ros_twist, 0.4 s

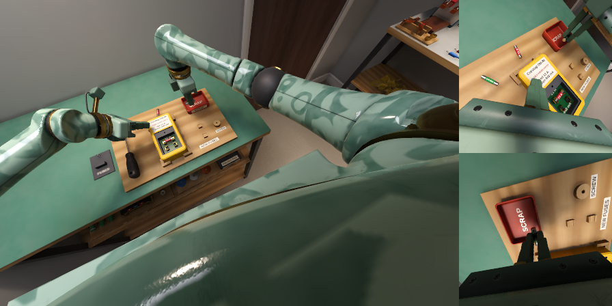R 579 -74 73, -1 1 -100, -100 -6 1, 9. L 533 106 83, 29 -60 -75, -76 -62 19, 0. Camera 126 -26 535, 37 -18 -91, -44 -90 0

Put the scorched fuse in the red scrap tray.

right_twist: {linear: {x: 0.059, y: -0.054, z: -0.026}, angular: {x: 0.00, y: 0.00, z: 0.00}}
right_gripper: {position: 0.000}
left_twist: {linear: {x: 0.087, y: 0.069, z: -0.001}, angular: {x: 0.40, y: 0.77, z: 1.33}}
left_gripper: {position: 0.030}
